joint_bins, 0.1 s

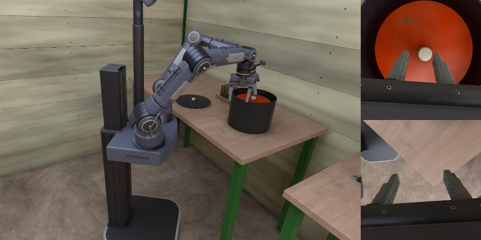R joints -25 41 20 65 -27 90 -45, 483 20 245, -1 0 -100, 100 0 -1, 75. L joints 2 29 16 76 -41 66 41, 593 240 219, 32 12 -94, 34 -94 0, 40. Torso joints 587. Base. Camera 296 -1179 681, -8 89 -44, 99 11 6

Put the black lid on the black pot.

128 128 128 128 128 128 128 173 136 120 128 130 134 131 118 94 128 128 128 128
